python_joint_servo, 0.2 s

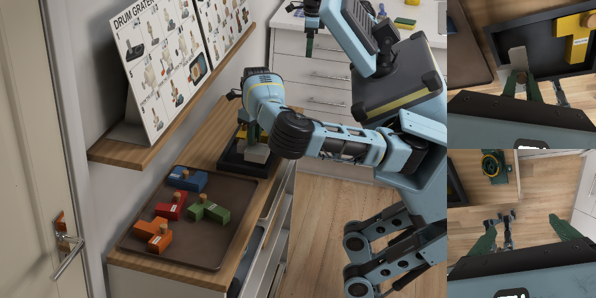R joints 164 69 -91 119 -57 115 -123, 359 -341 236, 0 0 -100, 0 -100 0, 110. L joints 140 27 -95 100 106 -90 40, 496 90 93, -1 0 -100, -53 -85 0, 20. Torso joints 322. Base. Camera 341 1582 1010, 14 -83 -54, -98 -17 1
right.servo_j([2.857, 1.212, -1.580, 2.069, -0.998, 2.009, -2.155])
right.gripper.move(0.110)
left.servo_j([2.436, 0.464, -1.657, 1.737, 1.842, -1.577, 0.705])
left.gripper.move(0.020)
torso.move(0.322)
base.move(0.000, 0.000, 0.000)

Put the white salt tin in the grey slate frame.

right.servo_j([2.858, 1.212, -1.579, 2.068, -0.997, 2.009, -2.155])
left.servo_j([2.426, 0.463, -1.661, 1.748, 1.829, -1.567, 0.719])
left.gripper.move(0.000)
